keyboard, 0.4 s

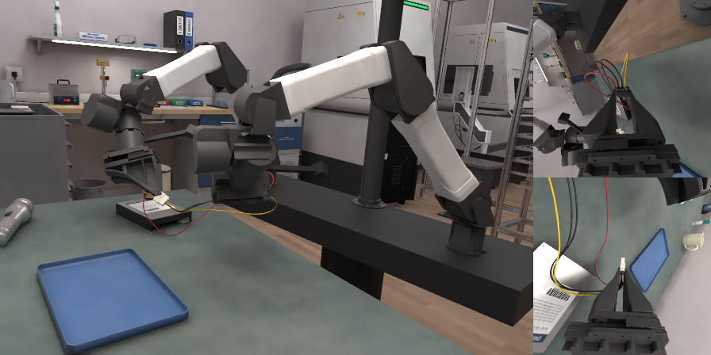R -200 222 787, 28 72 -64, -10 -64 -76, 7. L -15 214 775, -26 60 76, 20 80 -57, 22. Camera 312, 1 23 97, 100 -6 0

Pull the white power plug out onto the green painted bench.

R> d25 f17 s49 k1 e2 j7 x7 L> a2 f18 s42 k15 q2 j7 x10
